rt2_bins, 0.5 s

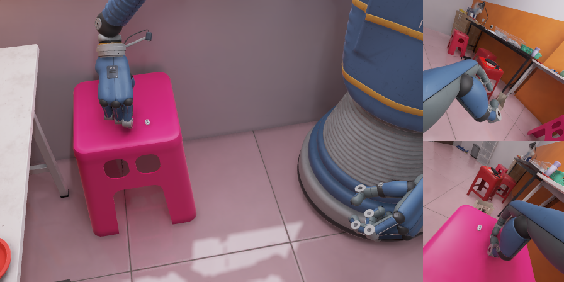R 591 -722 468, 5 4 -100, 78 62 6, 0, tips 30 59 176, 33 91 179, 11 72 104, -19 68 93. L 562 32 542, 31 -82 -48, -95 -32 -6, 19, tips 29 -44 176, 31 -106 178, 11 -71 119, -18 -65 107. Camera 1289 95 1573, -53 -37 -76, -56 83 -1

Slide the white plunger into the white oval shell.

0 122 146 126 129 125 131 255 128 128 129 128 127 128 128 128 130 128 127 130 128 128 128 128 128 128 224 128 128 128 128 128 128 128 128 128 128 128 128
